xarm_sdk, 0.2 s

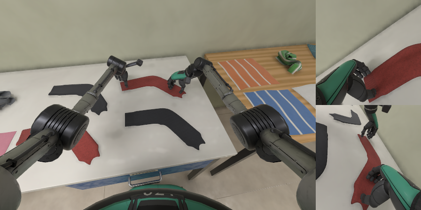R 633 -101 823, -1 -1 -100, 58 82 -1, 46, tips 15 16 124, 21 77 125, 4 78 125, -12 78 122, -27 80 109. L 689 193 828, 0 -1 -100, -95 -31 0, 46, tips 15 -17 125, 21 -77 125, 4 -78 125, -12 -78 122, -27 -80 109. Base. Head 0 49. Camera 104 0 1359, 61 0 -79, 0 -100 0
right.set_servo_cartesian([632.6, -101.4, 823.1, -179.3, -0.4, 144.6])
right.set_gripper_position(409)
right.move_thumb(15.2, 16.3, 124.0)
right.move_index(21.0, 77.2, 125.2)
right.move_middle(4.1, 77.6, 125.3)
right.move_ring(-12.4, 77.9, 121.7)
right.move_little(-27.5, 80.3, 109.1)
left.set_servo_cartesian([688.9, 192.8, 828.4, 179.8, -0.3, -71.7])
left.set_gripper_position(407)
left.move_thumb(15.1, -16.5, 124.7)
left.move_index(21.0, -77.3, 125.2)
left.move_middle(4.1, -77.6, 125.3)
left.move_ring(-12.4, -77.8, 121.7)
left.move_little(-27.3, -80.2, 109.2)
base.move(0.0, 0.0, 0.0)
head.move(0.1, 48.7)

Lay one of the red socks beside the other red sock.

right.set_servo_cartesian([632.9, -101.4, 818.7, -179.3, -0.3, 144.6])
right.set_gripper_position(411)
right.move_thumb(14.9, 16.2, 123.9)
right.move_index(21.0, 77.3, 125.7)
right.move_middle(4.0, 78.1, 124.9)
right.move_ring(-12.5, 77.7, 121.7)
right.move_little(-27.5, 79.9, 109.1)
left.set_servo_cartesian([689.0, 192.8, 824.7, 179.9, -0.3, -71.7])
left.set_gripper_position(403)
left.move_thumb(15.3, -16.5, 124.7)
left.move_index(20.9, -77.3, 125.7)
left.move_middle(4.1, -78.2, 124.9)
left.move_ring(-12.5, -77.7, 121.6)
left.move_little(-27.3, -80.2, 109.1)
base.move(0.2, -0.2, 0.0)
